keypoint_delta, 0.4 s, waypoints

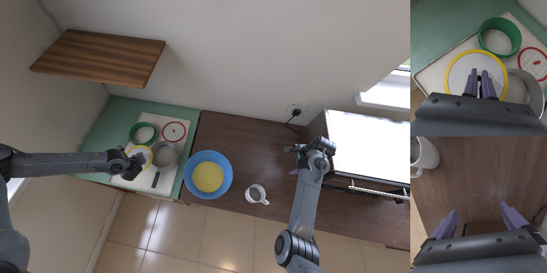R 416 751 238, -5 100 5, 1 -4 100, 94. L -357 794 282, -29 79 54, 88 0 48, 11. Base. Camera 907, 0 89 45, 100 0 0

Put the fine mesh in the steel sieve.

R500500500 L585507524516501502533501518 B500500500
